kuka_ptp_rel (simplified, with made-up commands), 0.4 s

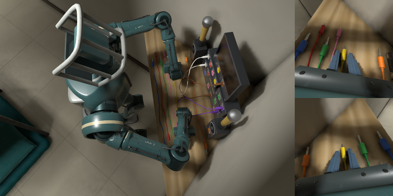R joints 80 28 -121 95 63 -105 -14, 409 -289 816, 0 -77 -64, -100 -1 1, 23. L joints 89 18 -134 94 77 -96 -7, 403 261 815, -2 77 -64, 100 2 -1, 23. Torso joints 405. Base. Camera 247 -410 1981, -1 35 -94, 99 -10 -5

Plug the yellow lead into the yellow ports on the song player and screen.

R: PTP_REL {A1 0.09, A2 0.28, A3 0.11, A4 0.34, A5 -0.04, A6 0.19, A7 0.10}
R: GRIP(0.4)
L: PTP_REL {A1 0.03, A2 -0.06, A3 -0.01, A4 0.07, A5 0.01, A6 -0.09, A7 0.23}
L: GRIP(0.4)
